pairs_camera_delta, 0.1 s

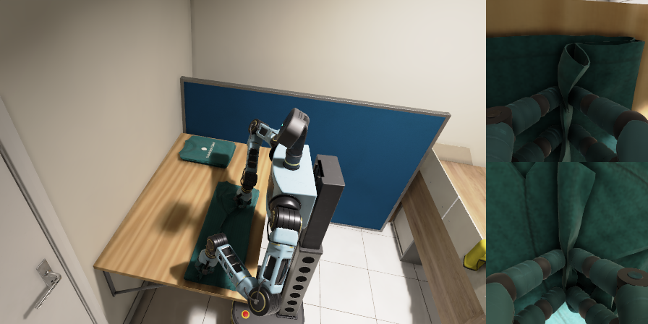R -11 238 1671, -21 68 71, -71 -61 37, 0, tips 18 -8 131, 19 8 132, -19 6 132, -19 -9 132. L -182 485 1346, -35 70 63, -92 -39 -8, 0, tips 19 6 132, 19 -10 131, -19 -9 132, -19 7 133. Base. Camera 1259, 8 -78 -62

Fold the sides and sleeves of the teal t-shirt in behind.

R: position x=+2 y=+2 z=-1 rotation rx=-0.4 ry=-0.8 rz=-1.4 grip=+1 thumb thumb_x=+1 thumb_y=+31 thumb_z=-21 index index_x=+0 index_y=-44 index_z=-38 middle middle_x=+0 middle_y=-43 middle_z=-38 ring ring_x=+0 ring_y=+42 ring_z=-35 | L: position x=+0 y=+0 z=+0 thumb thumb_x=+0 thumb_y=-32 thumb_z=-23 index index_x=+0 index_y=+42 index_z=-35 middle middle_x=+0 middle_y=+42 middle_z=-36 ring ring_x=+0 ring_y=-43 ring_z=-39 | base forward=+0 left=+0 turn_left=+0.0
